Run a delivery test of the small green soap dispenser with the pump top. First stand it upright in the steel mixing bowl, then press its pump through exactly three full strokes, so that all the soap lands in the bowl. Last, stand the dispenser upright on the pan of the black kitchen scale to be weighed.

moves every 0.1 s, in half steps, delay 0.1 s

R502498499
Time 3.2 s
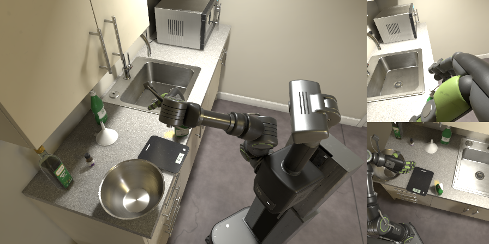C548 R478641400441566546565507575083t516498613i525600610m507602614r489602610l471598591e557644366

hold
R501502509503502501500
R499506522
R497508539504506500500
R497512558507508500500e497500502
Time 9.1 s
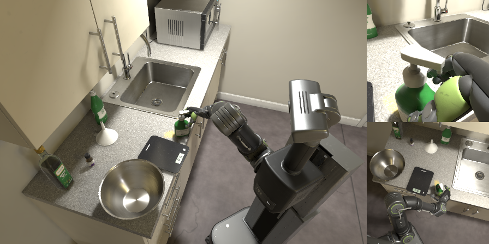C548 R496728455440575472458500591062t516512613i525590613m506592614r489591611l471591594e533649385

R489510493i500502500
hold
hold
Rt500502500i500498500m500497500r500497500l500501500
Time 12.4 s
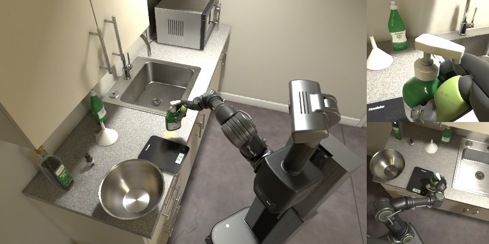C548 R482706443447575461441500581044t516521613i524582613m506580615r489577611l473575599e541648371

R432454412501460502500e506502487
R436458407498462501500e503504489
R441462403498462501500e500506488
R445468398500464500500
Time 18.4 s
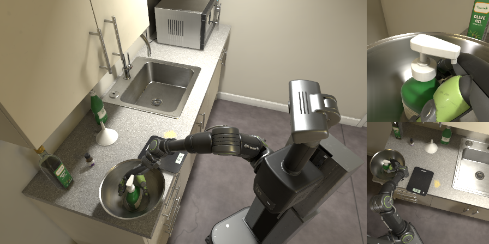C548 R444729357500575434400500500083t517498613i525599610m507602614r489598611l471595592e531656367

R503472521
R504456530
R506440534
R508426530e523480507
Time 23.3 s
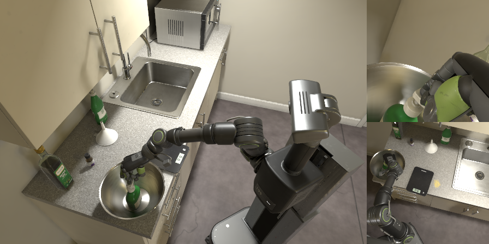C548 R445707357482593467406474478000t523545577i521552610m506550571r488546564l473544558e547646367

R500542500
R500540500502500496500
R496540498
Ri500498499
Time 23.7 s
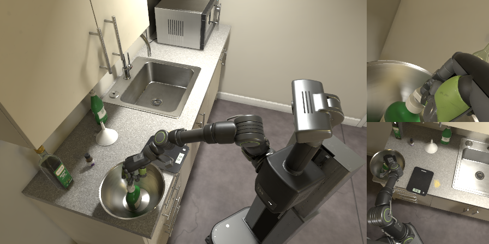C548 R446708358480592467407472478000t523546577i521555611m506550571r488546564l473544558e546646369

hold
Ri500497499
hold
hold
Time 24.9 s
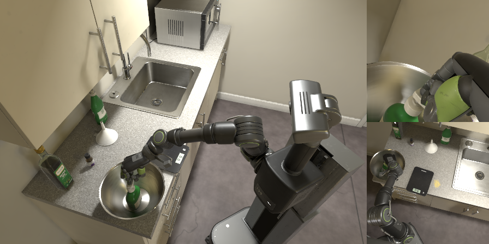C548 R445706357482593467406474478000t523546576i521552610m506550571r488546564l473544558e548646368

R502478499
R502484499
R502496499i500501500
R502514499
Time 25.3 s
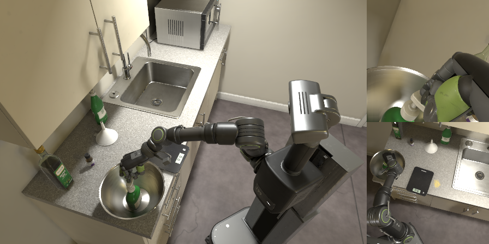C548 R445703358483593468406475478000t523546576i521552609m506550571r488546564l473544558e549646367

R502526499
R502532499
R503532498i500502501
R503538498
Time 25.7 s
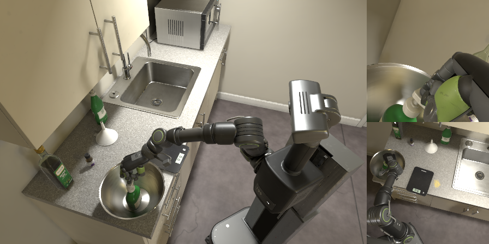C548 R445706358482593467406474478000t523545576i521552609m506550571r488546564l473544558e547646368

R501540497
hold
R498534497i499499500
hold
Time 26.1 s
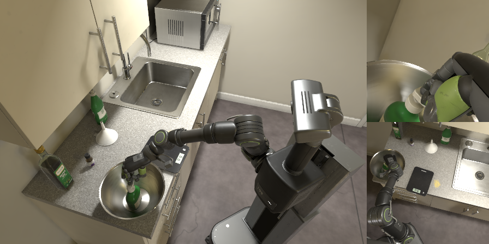C548 R446708358480592467407472478000t523546576i521555610m506550571r488546564l473544558e547646369

R495530496i500498499
R496518498i500497499
R496506498
R498494497i500499500
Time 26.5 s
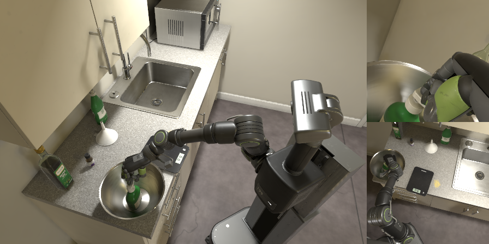C548 R446708358481592467406473478000t523546576i520554610m506550571r488546564l473544558e547646368

R499484498i500498499
R501478497i500498499e506502487
R501478497
Ri499500500
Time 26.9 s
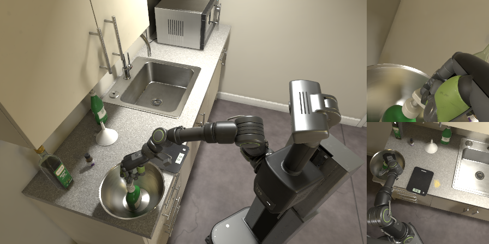C548 R445704358483593468406475478000t523546576i521552609m506550571r488546564l473544558e548646367

R502496499i500501501
R503512501
R502526499i500499500
R502532499i500499500
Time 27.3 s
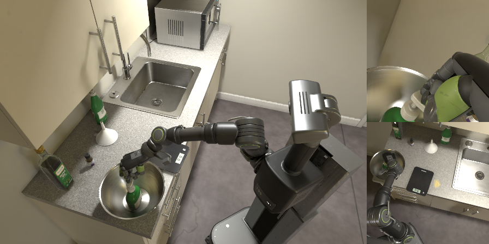C548 R445704358483593468406475478000t523546576i521554610m506550571r488546564l473544558e548646367

R503532498
R503538498
R501540497
R499534498
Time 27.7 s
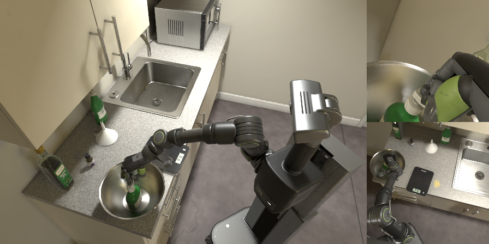C548 R445708358481592467406473478000t523546576i521554610m506550571r488546564l473544558e547646368

hold
hold
R498528497
R498516497i500497499
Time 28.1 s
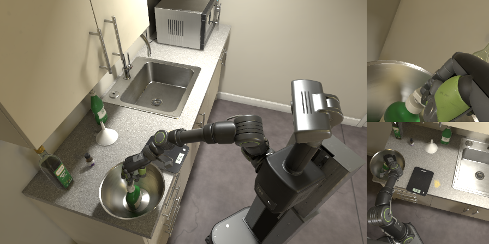C548 R446708358480592467407472478000t523546576i521555610m506550571r488546564l473544558e547646369

R498504497
R498492497
R499484498i500497499
R501478497
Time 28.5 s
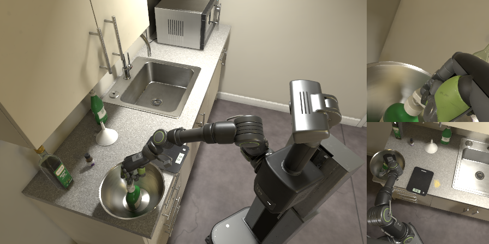C548 R445707358482593467406473478000t523546576i521553610m506550571r488546564l473544558e548646368

R502472499501502497500
R504460502496504498500e508500490
R502460508491506496500i500499500
R504478514483512491500i500501500
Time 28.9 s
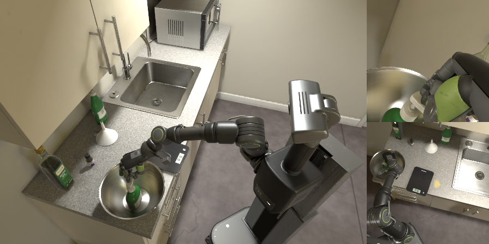C548 R445701358483593467405475479000t523546576i521552610m506550571r488546564l473544558e549646367

R502496522476518486500
R504504526474522483500i500499500
R504506526472522484500i500501500
R505508525473522486500
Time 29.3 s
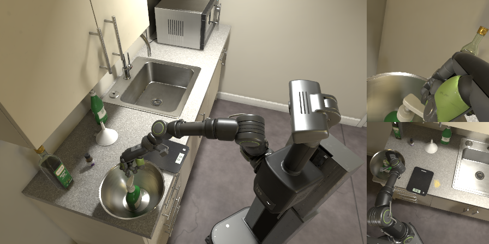C548 R445699362486588455402481493000t523546576i521553610m506550571r488546564l473544558e549645369

R504508526473520486500i500500501
R504508526475520485500i500498500
R504506523476518486500
R505504516481516488500i500499500e496502505
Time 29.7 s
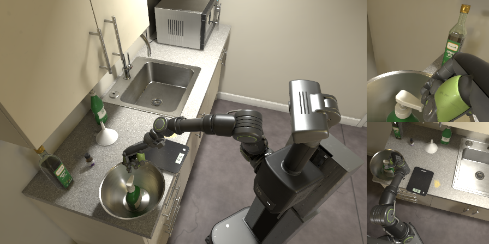C548 R446701367488579440401494512000t523546576i521553610m506550571r488546564l473544558e547644374

R503502510486512492500e497502499
hold
R503500501
hold
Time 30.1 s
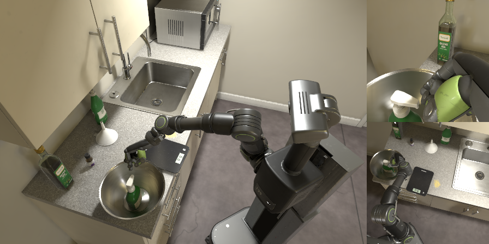C548 R446701369487574434402500519000t523546576i521553610m506550571r488546564l473544558e547644374

hold
hold
Rt500500503i500505501m500500502
Rt498497517i498519504m499501515r500498508l500499503
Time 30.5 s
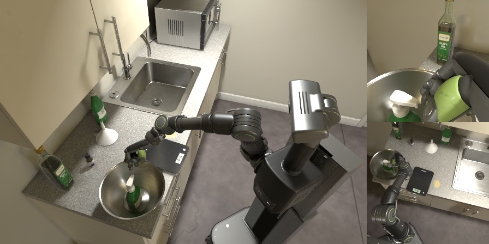C548 R446701369487574434402500519000t523546576i521553610m506550571r488546564l473544558e547644374

Rt495477534i501535503m499517535r499503531l501498516
Rt494459534i502538500m500537541r499526546l499516535
Rt495456521i504531497m501550528r498550538l497544533
Rt498470506i504517496m501534510r500548518l496550519
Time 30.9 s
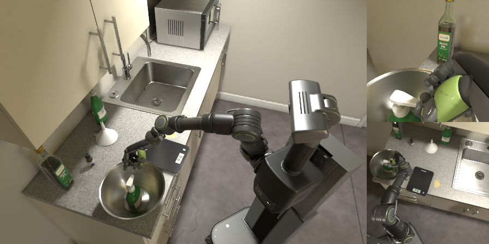C548 R446701369487574434402500519042t518521612i521586613m506572611r486556603l472547584e547644374

Ri503510497m501519500r502534501l499540500
Rt500494499m500509499r502516497l501517495
Rl501508496
Rr501503499
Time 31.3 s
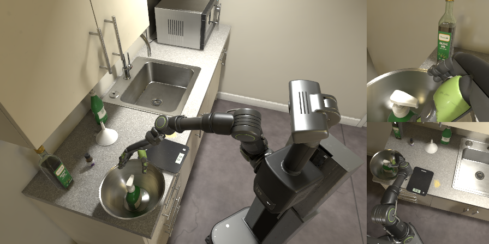C548 R446701369487574434402500519081t516500613i525596611m506599615r488599611l470594593e547644374

R501500497t500502500i500497501m500499500r501499500l501498501
R500514493t500506501i500494502m500493500r501493501
R500534488m500489500r500490501l501497502
R499558482t500505500r500493500l500496502
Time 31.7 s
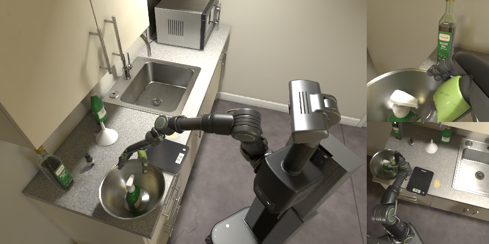C548 R446703369487574434402500519077t516502614i525593612m506598615r489597611l472593593e546644374

R498572478m500496500
R498582473502502499500t500502499m500498500r500499500e469518495
R498580469t500504500e466522490
R497566467t500504500i500499500e470520488
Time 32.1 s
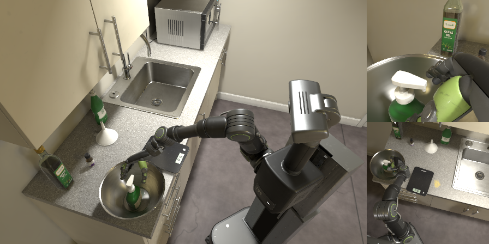C548 R445716365487574434402500519069t516506613i525591612m506592614r489592611l471590595e542646374

R496550470t500502500i500501500
R496534474t500504500i500501500m500499500
R498524478t500510500i500497501m500497500
R500512484t500501500i500501500m501500500
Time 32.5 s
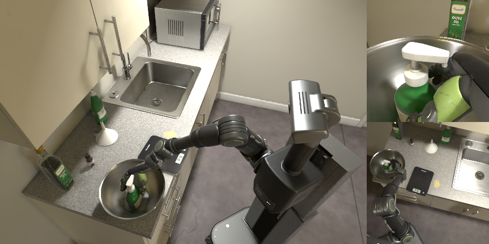C548 R444728359487575435402500520066t517509613i525591612m506591614r489591611l471590595e536650372

Rt500498500i500499500m500501500
Ri500501500
Rt500501500i500499500m500499500r500498500l500499501
Rt500505500i500498501m500495500r500495500l500496501
